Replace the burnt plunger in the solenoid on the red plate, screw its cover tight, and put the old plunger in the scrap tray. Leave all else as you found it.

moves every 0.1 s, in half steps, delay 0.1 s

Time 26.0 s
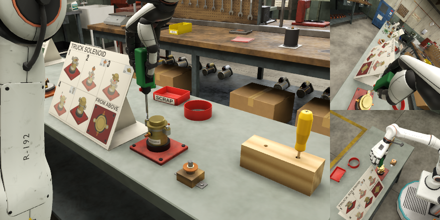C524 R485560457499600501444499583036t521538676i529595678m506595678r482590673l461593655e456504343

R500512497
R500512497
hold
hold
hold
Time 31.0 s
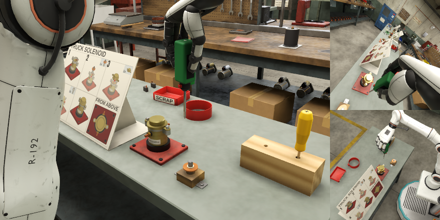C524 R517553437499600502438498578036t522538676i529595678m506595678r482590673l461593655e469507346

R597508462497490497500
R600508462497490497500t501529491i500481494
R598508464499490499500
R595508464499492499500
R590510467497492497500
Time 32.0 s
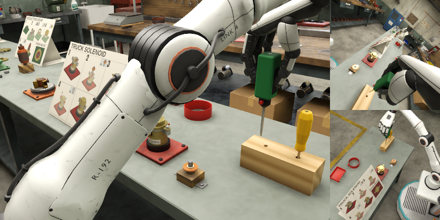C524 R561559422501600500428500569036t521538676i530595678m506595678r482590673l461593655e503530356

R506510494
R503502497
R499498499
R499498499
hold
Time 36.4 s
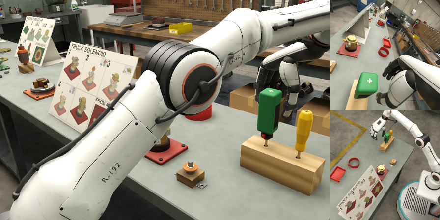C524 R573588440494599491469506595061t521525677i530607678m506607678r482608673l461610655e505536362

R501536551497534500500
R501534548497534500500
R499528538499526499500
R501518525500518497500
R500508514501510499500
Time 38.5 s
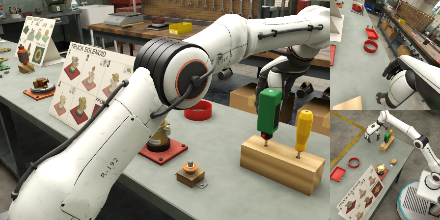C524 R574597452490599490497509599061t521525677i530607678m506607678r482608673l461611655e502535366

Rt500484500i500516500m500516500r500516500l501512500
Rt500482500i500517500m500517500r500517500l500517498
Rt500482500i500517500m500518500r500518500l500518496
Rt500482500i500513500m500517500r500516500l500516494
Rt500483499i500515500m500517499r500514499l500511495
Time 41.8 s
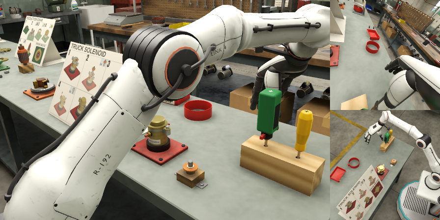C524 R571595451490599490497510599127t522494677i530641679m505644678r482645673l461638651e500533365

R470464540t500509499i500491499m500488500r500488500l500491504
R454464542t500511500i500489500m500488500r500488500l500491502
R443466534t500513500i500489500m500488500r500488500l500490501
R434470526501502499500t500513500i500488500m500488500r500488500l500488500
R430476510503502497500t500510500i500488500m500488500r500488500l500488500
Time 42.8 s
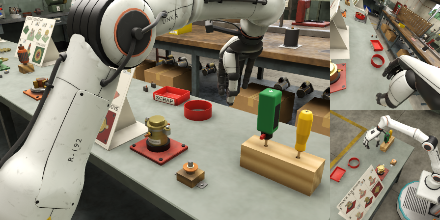C524 R541584460493600494499506600056t521527677i530604678m506605678r482606673l461605655e477513357

R425494483503502497500t500503500i500497500m500496500r500496500
R425494483503502497500t500499500i500499500m500499500
R426494485504500498500t500504499i500497499m500497499
R425494483504500498500t500502500i500499500m500499500
R425496483504502498500t500504500i500498500m500499500
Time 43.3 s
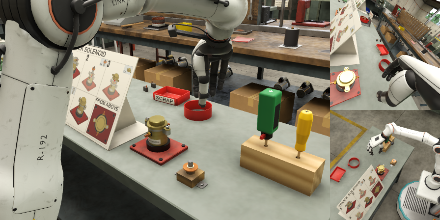C524 R521583456496600497500503600045t521533676i530600678m506599678r482600673l461603655e461505345

R425496483503502497500t501506499i500496500m500498500
R425494483503500497500t500499500i501500500m500501500
R426494485503500497500i500501500m500501500
R429500485
R433506483503502500500
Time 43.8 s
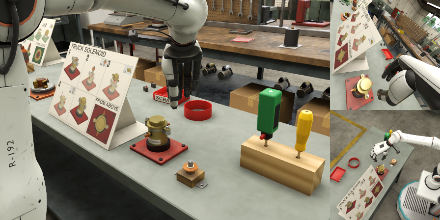C524 R501582452500600501502499600044t521534676i530599678m506600678r482600673l461603655e450501332

R452518487
R469528492501500499500
R486534498
R494528497
R500518497
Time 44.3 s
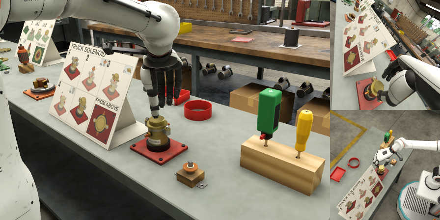C524 R491589450501600502503498600045t521533676i530599678m506600678r482600673l461603655e447501328

hold
hold
hold
hold
R499510499
R499518499
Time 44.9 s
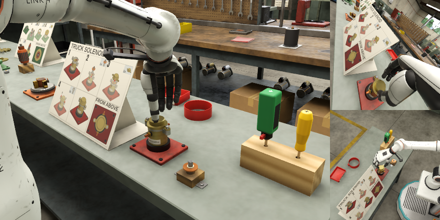C524 R491590450500600502502498600045t521533676i530599678m506600678r482600673l461603655e447501328

R499522499
R500518500
R500518500
R501516499
hold
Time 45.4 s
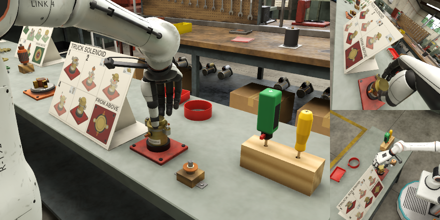C524 R491596451500600502502498600045t521533677i530599678m506599677r482600673l461603655e448501330

hold
Rt500501500
Ri500498500m500499501r500497500l500497500
Ri500496500m500496501r500495500l500495500
Ri500496500r500495500l500495500
Ri501500500m500495500r500495500l500495500
R498506496499500501500t500507499i500498500m500499500
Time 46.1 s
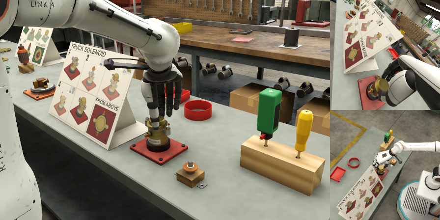C524 R491596451501600503502497600044t521532677i530597678m506598678r482596673l461599655e448501330

Rt501519496i500491498m500498499
Rt503531492i499485496m500495498
Rt503532491i499484496m500492498
R501504499t503532491i499482495m500491498r500499500l500499500
Rl500498500
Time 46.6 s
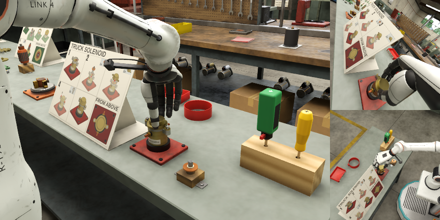C524 R491596450500600503502497600039t521536676i530597678m505597677r482592673l461595655e448501329

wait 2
R501496499
R501490499
R500486500
R500488500
R500492497
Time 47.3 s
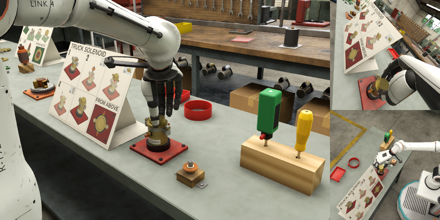C524 R491594451500600502502498600039t521537676i530597678m505597678r482592673l461594655e448501329

hold
R500496497
hold
R500496500
hold
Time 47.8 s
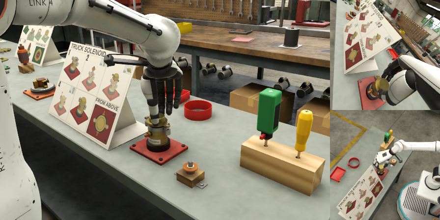C524 R491594450500600502502498600039t521537676i530597678m505597678r482592673l461594655e448501329

hold
R500498497
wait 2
R500480497
R503464497
R522460494501504499500
R546470486500510500500
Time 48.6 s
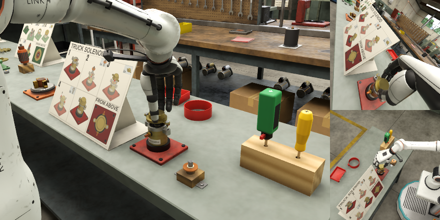C524 R491590450500600503502497600039t521537676i530597678m505597678r482592673l461594655e447501328

R573484479500516500500
R591496474500520500500
R601502472501520499500
R603506471501520499500
R598518472501520499500
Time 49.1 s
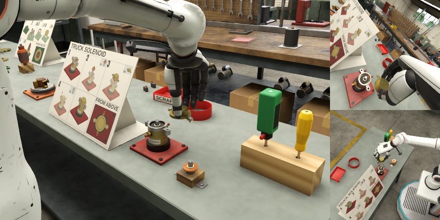C524 R511586445500600503517497599039t521537676i530597678m505597678r482592673l461594655e449501330

R584532475500518497500
R558556483500514497500t502530491i499481495m501490497
R527576492
R507586496
R500582497
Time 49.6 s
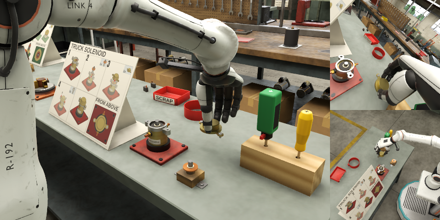C524 R530600440501600504530496595039t521537676i530597678m506597678r482592673l461594655e457503337

R497568497
R497550500500500497500
R497532500
R499520499
R497514497
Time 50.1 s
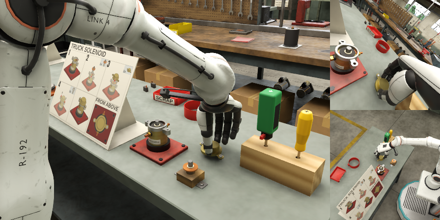C524 R530615440502600503530496595039t521537676i530597678m506597678r482592673l461594655e460504340

R497514497
R499508499
hold
hold
Rt501515497i499490498m500495499
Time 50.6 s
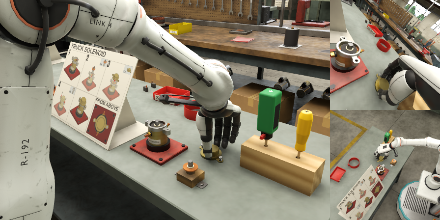C524 R530617440502600504530496595042t521535677i530598679m505598678r482592673l461594655e461504341

Rt500499500i500499500m500499500
Ri500501500m500501500r500501500l500501500
Rt500499500i500502500m500502500r500502500l500502500
Rt500499500i500502500m500503500r500503500l500503500
Rt500498500i500503500m500503500r500504500l500504500
Rt500493500i500505500m500507500r500511500l500511500
Rt501493500m500508501r500510500l500511500
Rt501494500m500508501
Rt500499500m500501500
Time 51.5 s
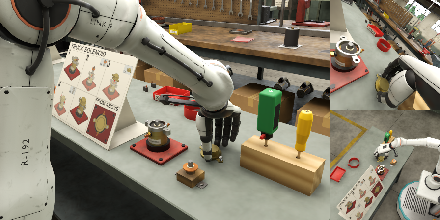C524 R530618440502600503530496595057t521528676i530604679m505607678r482604673l461607655e461504341

R501490499t500501500m500498499
R500474497
R499450499t500507500i499492499m500495500r500494500l500494500
R499430499t500512500i499487499m500490500r500489500l500488500
R499414499t500512500i500487499m500489500r500488500l500488500
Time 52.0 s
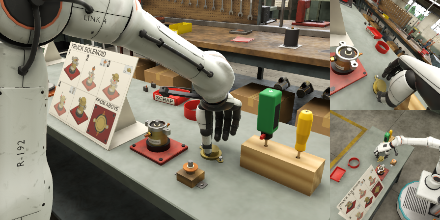C524 R530608440502600504530496595044t521534677i530597678m505601678r482599673l460602655e458503338

R497404500500498500500t500510500i500489500m500488500r500488500l501488500
R483406503501490499500t500508500i500496500m500490500r500495500l501495500
R465422508501480496500t500503500i500497500m500496500r500496500l500496500
R449448512501470493500t500503500m500497500
R442474514503466491500t500503499i500497500l500499500
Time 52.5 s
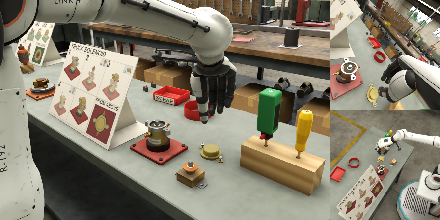C524 R523587442505600505517494598022t522545677i530587678m505588678r482588673l461591655e451501331

R441490513504466493500t500501500i500499500
R441500513504464493500t500504499i500499500
R442502514504464493500t500509498i500496499m500498499
R442502514504464493500t500499500i500501500m500499500
R442502514506466494500
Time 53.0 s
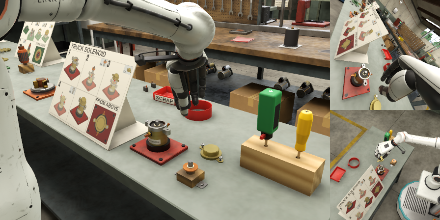C524 R510586446511599511487491599012t522552675i530584677m506586677r482588673l461591655e449501329

R441502513506464494500m500501501
R442506511503466494500t500498501
R444512513503468494500
R456518511504474496500
R476524505501484499500
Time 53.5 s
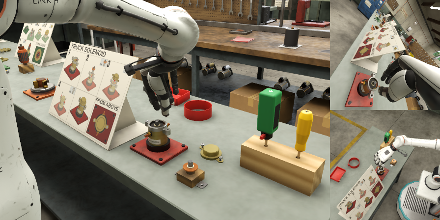C524 R494588450514597518456490589019t521546677i530587678m505587678r482588673l461591655e448501329

R492524500
R497514500
R499502499501500501500
hold
hold
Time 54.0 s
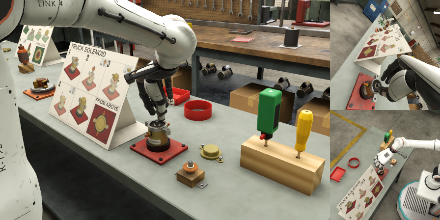C524 R492592451513597519452490587019t521546677i530587678m505587678r482588673l461591655e449501330

R501500499
hold
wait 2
R499508499
R499518499
R499522499
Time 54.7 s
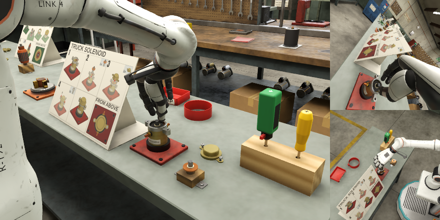C524 R492593451513597519452490587019t521546677i530587678m506587678r482588673l461591655e449501331

R500518500
R499512499
R500508497
hold
Rt500497501
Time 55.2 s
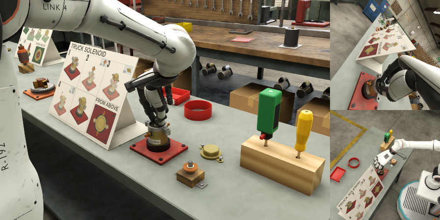C524 R492597451513597519452489587017t522549676i530586677m505587678r482588673l461591655e450501332

Rt500500501i500499501m500497500r500497500l500497500
Rt500503501i500497501m500494500r500495500l500495500
Rt500504500i500496500r500495500l500495500
Rt500498500i500494500m500494500r500495500l500495500
Ri500494500m500494500r500495500l500495500
Ri501500500m500494500r500495500l500495500
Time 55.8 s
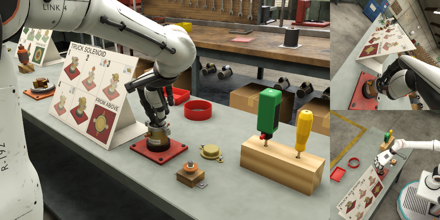C524 R492597451513597519452490587009t521551677i530582678m505580678r482581673l461584655e450501332

Rt500501500i500498499m500499499r500494500l500494500
Rt501506499i500496499m500500499r500495500l500495500
Ri499495499
Rt501506499i499495499m500499500r500498500l500498500
Rt501506498i499494498
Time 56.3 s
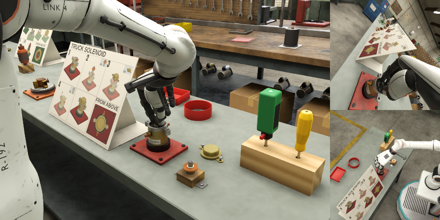C524 R492597451513597519452490587006t521551677i530581679m505576677r482574673l461576655e450501332

Rt501507498i500494498
Rt501509498i500492498m500498500r500498500l500498500
Rt501509498
R501488499t501510497i499491497m500498499
R501474499t501512497i499490497m500498499r500499500
R500454500t502513496i499489496m500498499l500499500
R501440496
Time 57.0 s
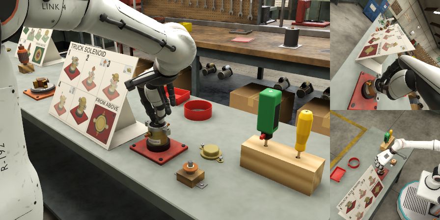C524 R492594451513597519452490587002t520553676i530580679m506573677r482571673l460574655e449501331

R511432486500502500500t504514496i499488496m500498500r500499500
R526438473500508500500
R548462452500516500500
R566488433500520500500
R575500425500522500500
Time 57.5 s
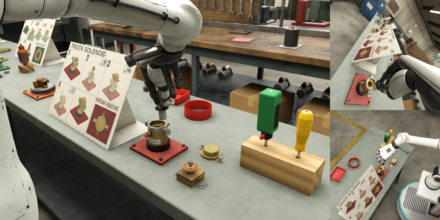C524 R500580443515597518460489591000t519554676i530580679m506571677r482570673l460573655e444501324

R576502423497524500500
R576502423497524500500
R576502423499524499500
R576502423499524499500t505514496i499486496
R573506426496524499500
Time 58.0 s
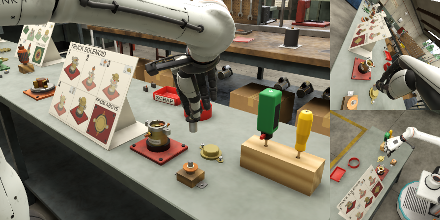C524 R520581423518597516480488597000t519554676i530580679m506571677r482570673l460573655e440501321

R568522432496522499500
R558542442497518497500
R537566464497512497500
R515580484t506514496i498487495
R504584496499502499500
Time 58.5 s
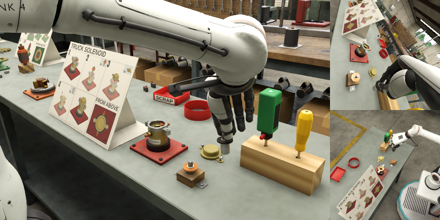C524 R535592409520597512496489599000t519554676i530580680m506571677r482570673l460573655e443501323

R499574499
R499554499
R499536499
R499522499
R497518500
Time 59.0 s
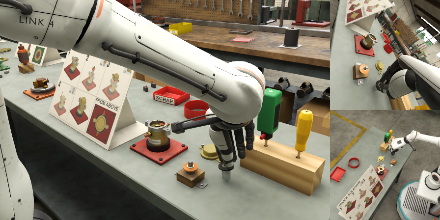C524 R535607408520597511496490599000t519554677i529580679m506571677r482570673l460573655e448501326

R499510501t507514496
hold
hold
R499506499t504507498i500493498
Rt499500500i500499500
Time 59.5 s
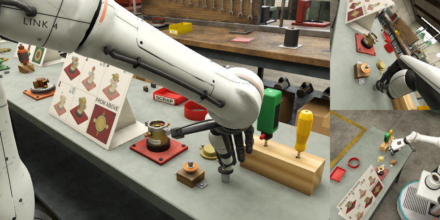C524 R535609409520597511496489599000t519553677i529579679m506571677r482570673l460573655e448501326

Rt500499500i500501500m500501500r500501500l500501500
Rt500498500i499502500m500502500r500502500l500502500
Rt501498500i500502500m500503500r500503500l500503500
Rt502497500i500503500m500504500r500504500l500504500
Rt503491500i500507499m500513501r500513500l500511500
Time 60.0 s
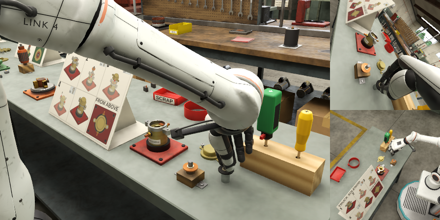C524 R535609408520597511496489599005t517552676i529582680m506573676r482572673l460576655e448501326

Rt504488500m500513501
Rt504491500i500504499m500511501r500510499l500508500
Rt501500500r500506500l500507500
R500490500
R500476500t500504500
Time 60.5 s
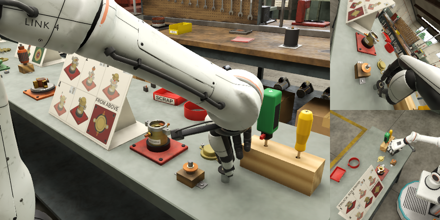C524 R535610409520597511496490599024t522542676i529588678m505587678r482587672l460589655e448501326

R494464500
R483456500500498500500
R463462504500492500500
R437480509500486500500
R422494512499484501500
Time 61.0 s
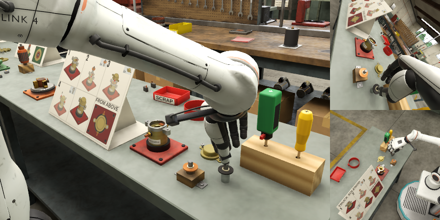C524 R529600409520597512492489599022t522545676i529588678m505588678r482588673l460591655e440501322

R422498512499484501500
R439504508501486501500
R466514504501492501500
R489516500
R497510500
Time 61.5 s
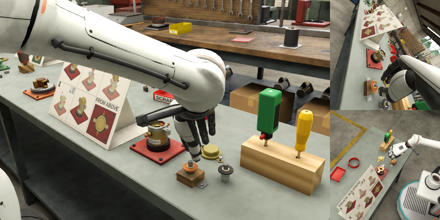C524 R514602412519597514481490598022t522545676i529588678m505588678r482588673l460591655e435502318

hold
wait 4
R500500500
hold
hold
R500512500
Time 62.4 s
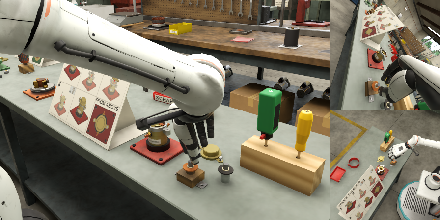C524 R514603412519597514481489598022t522545676i529588678m505588678r482588673l460591655e435502318

R499522499
R500526497
R500522497
R500512500
hold
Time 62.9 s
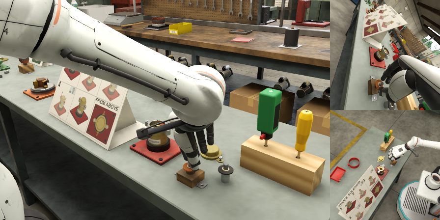C524 R514608412518597514481490598022t522545676i529588678m505588678r482588673l460591655e437501319

hold
Rt500502500i500496499m500498500r500497500l501497500
Rt500504500i500494499m500496500r500495500l501494500
Ri500495500m500496500r500495500
Rt500503500i500497500m500495500r500494500l500495500
Rt500503500i500496500m500495500r500495500l500495500
